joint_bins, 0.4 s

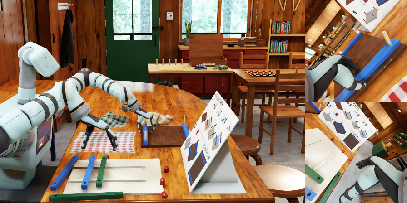R joints 76 102 -30 139 128 -104 95, 384 -266 1180, -1 -2 -100, 100 -1 -1, 81, tips 13 -10 103, 18 89 104, 3 90 105. L joints 79 96 -73 122 86 -67 77, 507 330 1035, 0 0 -100, -100 -4 0, 32, tips 13 -17 105, 18 -62 105, 3 -62 106. Torso joints 261. Base. Camera 591 -1436 1626, -3 97 -24, 100 3 0

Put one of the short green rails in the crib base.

128 128 128 128 128 128 128 255 128 128 128 128 128 128 128 128 128 161 132 131 127 168 99 126 104 128 128 128 128 128 128 128 128 128 128 128 128 128
